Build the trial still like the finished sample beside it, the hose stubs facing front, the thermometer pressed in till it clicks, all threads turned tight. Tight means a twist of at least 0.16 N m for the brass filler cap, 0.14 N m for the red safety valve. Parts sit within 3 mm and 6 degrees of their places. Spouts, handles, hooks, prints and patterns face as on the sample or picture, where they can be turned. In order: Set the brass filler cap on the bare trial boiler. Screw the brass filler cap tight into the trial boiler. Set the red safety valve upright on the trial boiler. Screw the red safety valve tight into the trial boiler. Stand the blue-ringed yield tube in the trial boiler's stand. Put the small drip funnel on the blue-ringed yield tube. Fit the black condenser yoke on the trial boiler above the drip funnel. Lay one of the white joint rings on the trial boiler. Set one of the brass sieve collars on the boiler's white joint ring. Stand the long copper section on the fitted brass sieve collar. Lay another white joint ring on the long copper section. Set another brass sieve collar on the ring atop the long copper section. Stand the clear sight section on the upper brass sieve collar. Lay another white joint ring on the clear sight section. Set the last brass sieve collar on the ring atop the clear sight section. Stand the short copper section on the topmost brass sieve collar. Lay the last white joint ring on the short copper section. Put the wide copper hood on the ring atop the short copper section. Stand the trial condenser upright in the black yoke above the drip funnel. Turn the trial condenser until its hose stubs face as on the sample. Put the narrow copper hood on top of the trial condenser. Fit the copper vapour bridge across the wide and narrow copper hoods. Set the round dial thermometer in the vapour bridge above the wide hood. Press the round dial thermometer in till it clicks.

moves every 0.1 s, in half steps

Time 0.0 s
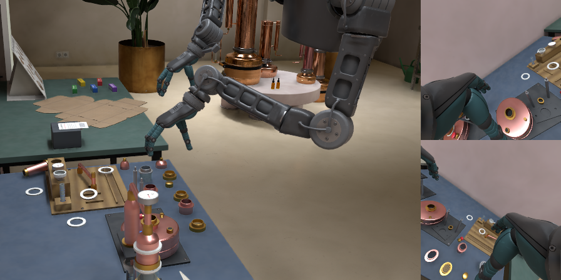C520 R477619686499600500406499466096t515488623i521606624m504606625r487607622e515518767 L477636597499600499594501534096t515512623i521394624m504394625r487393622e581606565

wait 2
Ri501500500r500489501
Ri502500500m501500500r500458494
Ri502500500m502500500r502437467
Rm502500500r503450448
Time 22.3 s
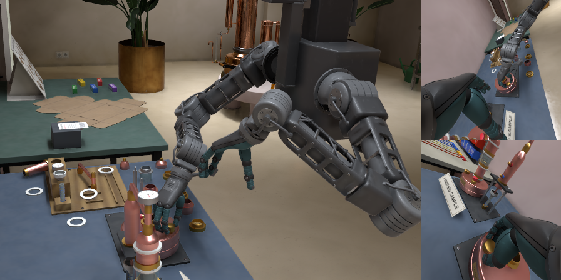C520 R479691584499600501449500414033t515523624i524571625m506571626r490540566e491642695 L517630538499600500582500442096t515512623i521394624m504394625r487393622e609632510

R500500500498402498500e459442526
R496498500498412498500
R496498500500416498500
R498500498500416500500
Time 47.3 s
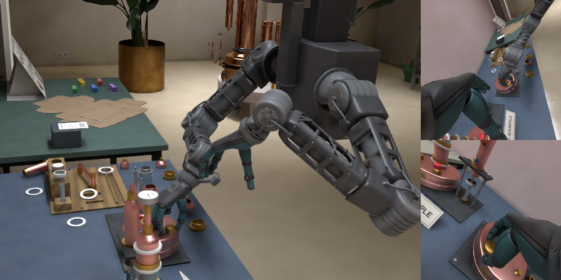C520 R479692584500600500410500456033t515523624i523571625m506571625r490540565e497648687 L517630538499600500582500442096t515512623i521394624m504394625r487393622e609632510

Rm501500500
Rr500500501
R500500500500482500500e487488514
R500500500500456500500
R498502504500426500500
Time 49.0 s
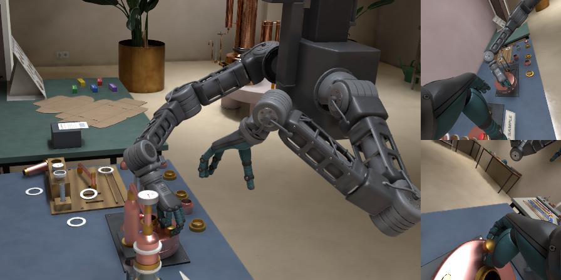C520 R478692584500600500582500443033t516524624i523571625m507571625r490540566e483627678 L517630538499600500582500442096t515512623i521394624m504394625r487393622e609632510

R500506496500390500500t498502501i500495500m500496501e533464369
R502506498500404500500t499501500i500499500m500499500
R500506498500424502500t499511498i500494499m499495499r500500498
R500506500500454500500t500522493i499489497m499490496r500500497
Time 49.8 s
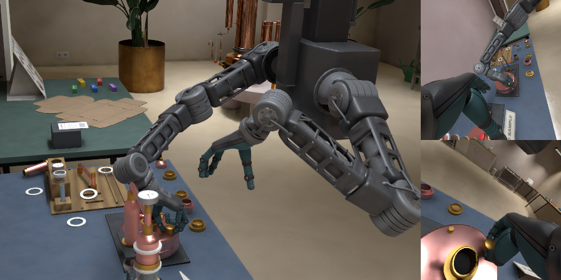C520 R479692583501600500599499514020t516531623i523568625m506564624r490540561e492621652 L517630537499600500582500442096t515512623i521394624m504394625r487393622e609632510

R498504506500552502500r500500497e462514567
R498506506500578502500t503529488r500501497
R498506506502596500500
R500506506500594500500e468522611
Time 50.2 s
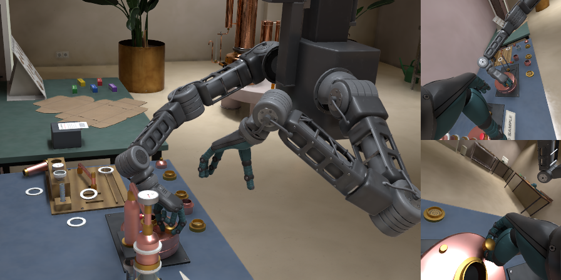C520 R478692584500600500594500466020t515531623i524567625m506565625r490541558e485624669 L517630538499600500582500442096t515512623i521394624m504394625r487393622e609632510

R500504506500584500500t505528488m500487495r500501498
R502504504500576500500
R500506504500574500500
R500506504500572500500t509529488m499486494r500501500
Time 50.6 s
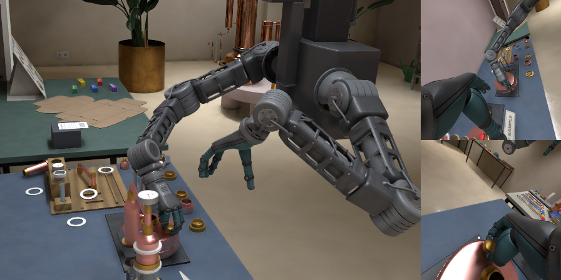C520 R479692584499600500563500422020t511531623i524565625m507566625r490542556e481626686 L517630538499600500582500442096t515512623i521394624m504394625r487393622e609632510

R500506504500574500500e490492554
R498506502500574500500t513529488
R498506504500574500500
R500506504500574500500t517529487m499485494
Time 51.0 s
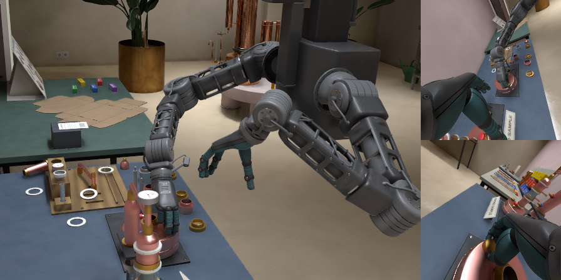C520 R479692584499600500518500402018t509532623i525566625m506564624r490543556e480625695 L517630538499600500582500442096t515512623i521394624m504394625r487393622e609632510

R504506504500574500500
R506506504502576500500
R506506504502576500500t519528488i496484495
R512506502500576500500t520527488m500491496
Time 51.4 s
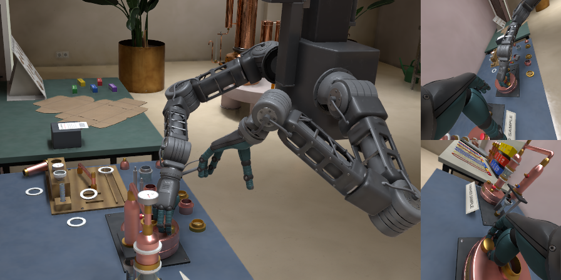C520 R478692585499600500468500405013t508535622i525566625m506559622r490543556e482630698 L517630538499600500582500442096t515512623i521394624m504394625r487393622e609632510

R516506501500572500500m500494498
R520506497500548498500t519524488m500501501
R520506493500522498500t519525488i496479494m500499501
Rt519522490i496480494m500496499
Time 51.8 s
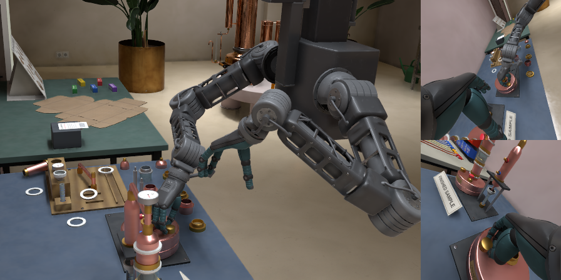C520 R477692586499600499438499422007t509538621i525566625m506555621r490543556e486636696 L517630538499600500582500442096t515512623i521394624m504394625r487393622e609632510

R520506493t518519492m500496499
Rt514514495i497486496m500499500
Rt505505499i499495499m500501501
Rt500499500i501501500m500503501
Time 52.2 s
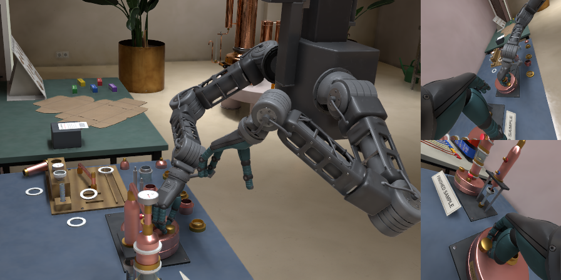C520 R477692586499600499437498422007t508537622i523565625m506552621r490543556e486636696 L517630538499600500582500442096t515512623i521394624m504394625r487393622e609632510

Rt500498500i501504500m500505500
Rt502496500i501505500m500507500
Rt506485502i500512501m500517503r500498504
Rt509483502i500512500m501520504r500499505
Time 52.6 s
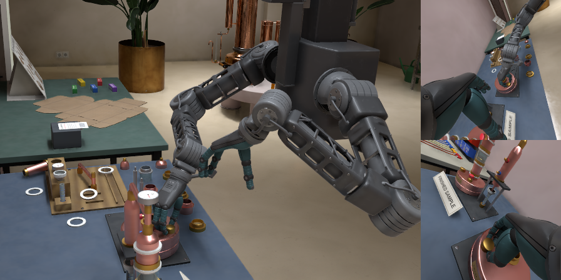C520 R479692585499600499437499422026t511528623i523571625m506565623r490542558e486636696 L517630538499600500582500442096t515512623i521394624m504394625r487393622e609632510

Rt509484501i500512500m501518503r500499505
Rt505491501i500509500m500507502r500499505
Rt503496501i500502501m500499501r500499505
Rt499502501i500497501
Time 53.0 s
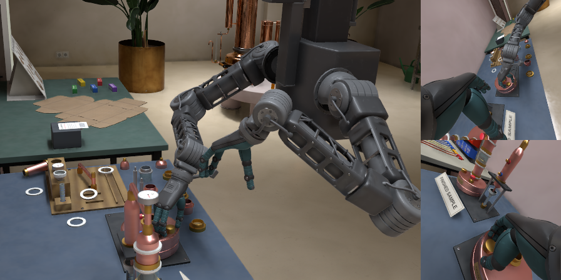C520 R479692584500600499438499422046t517517624i524580625m506575625r490540565e486636695 L517630538499600500582500442096t515512623i521394624m504394625r487393622e609632510

Rt499503500
Ri500495500m500498500
Ri500498500
Rt500513498i499493499m500494498r500500499
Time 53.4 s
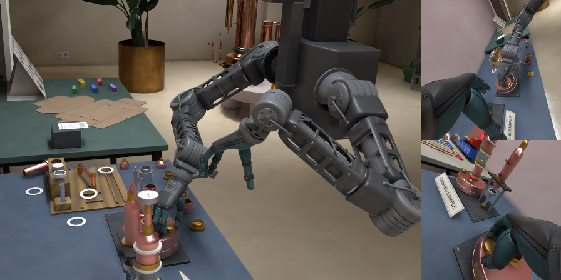C520 R479692584499600499438499422041t516520624i524578626m506573625r490540566e486636695 L517630538499600500582500442096t515512623i521394624m504394625r487393622e609632510

R502506504502500500500t501525494i499486497m499488496r500500497
Rt502530490i498482496m499485495
R498494504t499492502i500500501m500506502r500500502
R490480502498500500500t499487503i501505502m501508503
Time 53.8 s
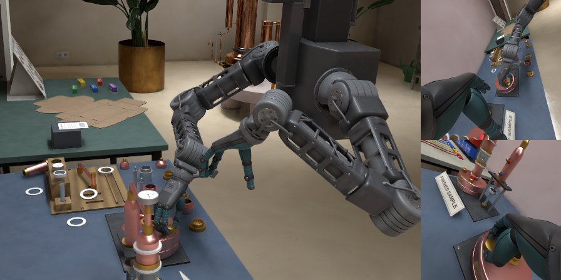C520 R479692585500600500438500422027t515528623i523570625m506569624r490540565e486636695 L517630538499600500582500442096t515512623i521394624m504394625r487393622e609632510

R486460507t499485502i501506501m501509502
R487446514496498500500t500494500i500502500m500503500
R485434537494492496500t501500500m500499500e482464549
R484430563492488494500t500503500i500499500e483456579
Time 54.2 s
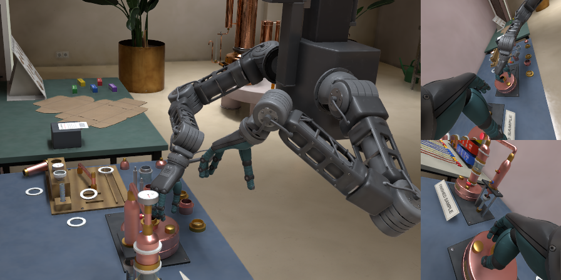C520 R476680590501600496441497420040t515519624i523574625m506574625r490541566e484632701 L517630537499600500582500442096t515512623i521394624m504394625r487393622e609632510

R479436587492486492500t500502500m500499500e492454604
R478444599492486490500e504454616
R476454605492484488500e514450620
R472458605492484488500
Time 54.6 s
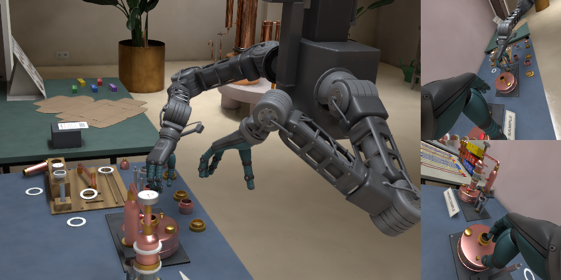C520 R472669610508599490449496414038t515520624i524573625m506573625r490541566e484622724 L517630538499600500582500442096t515512623i521394624m504394625r487393622e609632510

R466464607490484488500
R464468609490482488500
R460476610490480488500
R456482608488480488500
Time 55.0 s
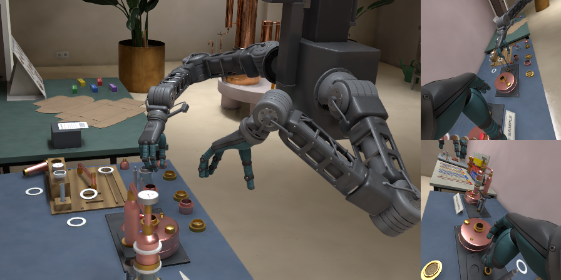C520 R465663632517597485460492409038t515520624i524573625m506573625r490541566e492612745 L517630538499600500582500442096t515512623i521394624m504394625r487393622e609632510

R450490606487478486500
R446500602485476485500
R441516588483474485500
R441538574483474485500
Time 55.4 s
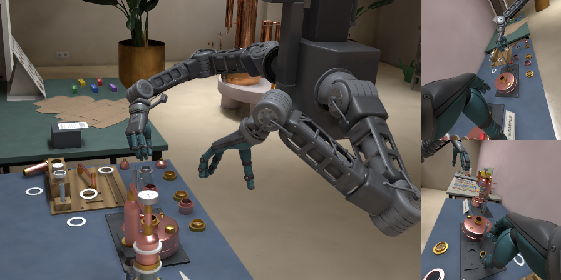C520 R454664652529593479475486404038t515520624i524573625m506573625r490541566e499609754 L517630538499600500582500442096t515512623i521394624m504394625r487393622e609632510

R448566550485474485500
R455590532486476487500e474552449
R469608515488480488500e470558437
R478614507490482490500e473560429
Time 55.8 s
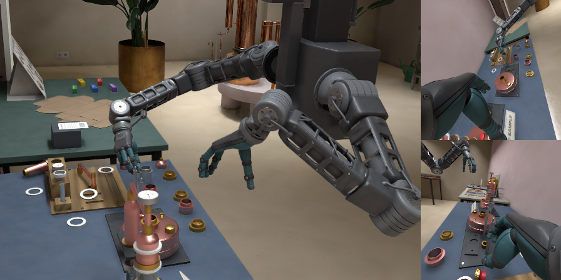C520 R446682658542587475488478403038t515520624i524573625m506573625r490541566e495619745 L517630538499600500582500442096t515512623i521394624m504394625r487393622e609632510

R490612500494486492500
R496600496494488494500
R500576498496492496500
R500550498498494498500
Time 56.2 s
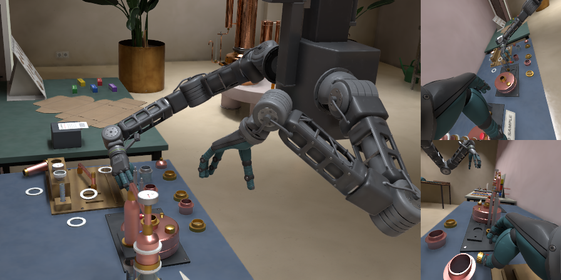C520 R445701657548584475495474404038t515520624i524573625m506573625r490541566e492631731 L517630538500600499582500442096t515512623i521394624m504394625r487393622e609632510

R498524500
R500508500
hold
hold
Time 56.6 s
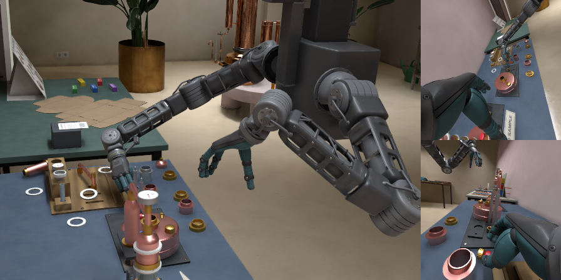C520 R445703657548584475496474404038t515520624i524573625m506573625r490541566e492632728 L517630538499600500582500442096t515512623i521394624m504394625r487393622e609632510

R502508500
R504518498
R508530496
R512534496
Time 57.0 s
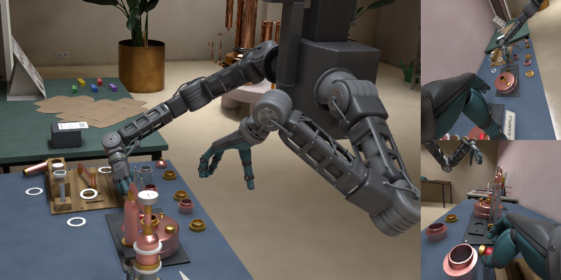C520 R446707657548584475496474403038t515520624i524573625m506573625r490541566e492634727 L517630538499600500582500442096t515512623i521394624m504394625r487393622e609632510

R510532496t500505499i500497499m500497499r500500499
R506524498t500503500i500497500m500497500
R502512498t500506499m500497499
Rt500510498i499495499m500495499r500500497
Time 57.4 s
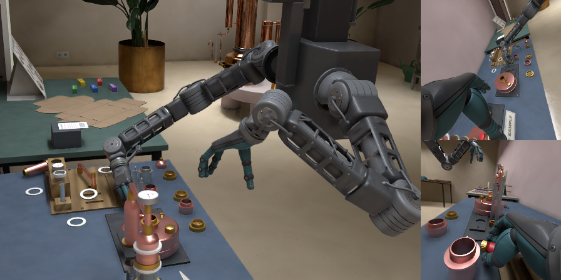C520 R447710657548584475496474403030t517526624i524570625m506570625r490541565e493636725 L517630538499600500582500442096t515512623i521394624m504394625r487393622e609632510

Rt500515496i499492498m500493498
Rt499500501i500496500m500497501r500500501
Rt499493502i501503501m500502501
Rt499500500i500501500m500499500r500500501
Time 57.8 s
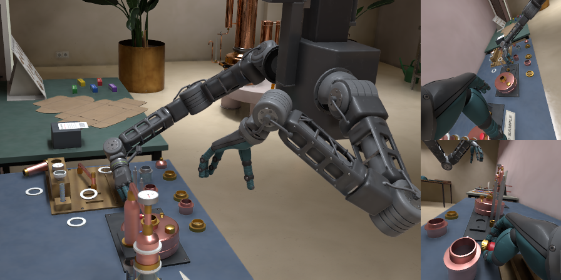C520 R448711656548584475496474404024t516529623i524568625m506568625r490541565e493636725 L517630538499600500582500442096t515512623i521394624m504394625r487393622e609632510

Rt500509498i499495499m500494498r500500497
Rt500514496i499492498m500492497
Rt500507499i500496500m500495499r500500497
Rt500507499r500500497
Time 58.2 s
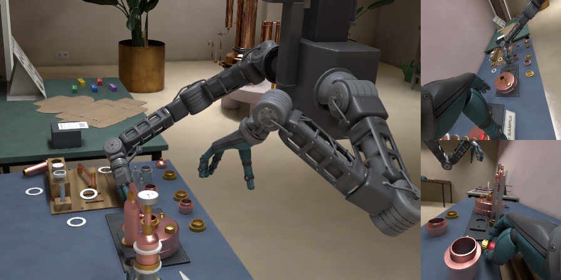C520 R448711657548584475496474403019t516532623i524566625m507566625r490541562e493636725 L517630538499600500582500442096t515512623i521394624m504394625r487393622e609632510

Rt500508498i500496499m499495499
Rt500509498i499495499m499493498r500501497
R500494500t500510497i499494499r500501497
R500486500
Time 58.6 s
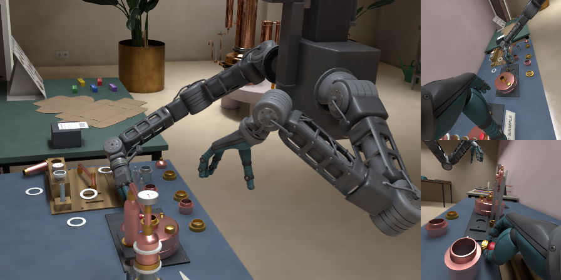C520 R448710657548584475496474403019t516532624i523565625m506565625r490542558e493636725 L517630538499600500582500442096t515512623i521394624m504394625r487393622e609632510

R500474500t501512497m500493498r500501498e497482520
R500468500
R498470500r500501499
R500478500t501514495i499493498m500492497
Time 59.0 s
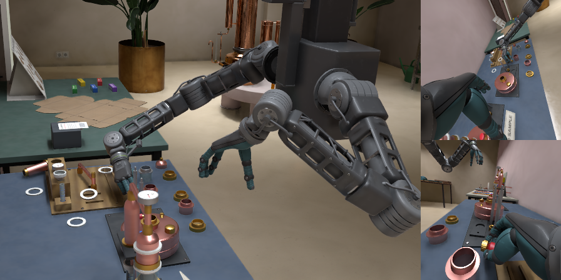C520 R448704657548584475496474403019t516532624i523565625m506565625r490543556e492633729 L517630538499600500582500442096t515512623i521394624m504394625r487393622e609632510

R502488500t502515495
Rt502516495i499492498m500491497
hold
hold
R502488494500500506500
